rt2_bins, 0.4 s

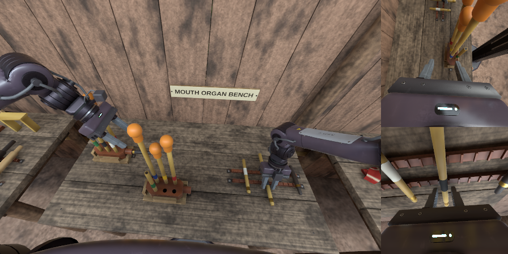R 406 -331 30, -38 0 -93, -1 -100 0, 33. L 422 248 321, -3 -59 -81, -100 4 1, 52. Base. Camera 134 7 732, 65 5 -76, 8 -100 0

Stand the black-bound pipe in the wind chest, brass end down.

0 128 128 124 128 128 128 255 128 128 128 128 128 128 133 128 128 128
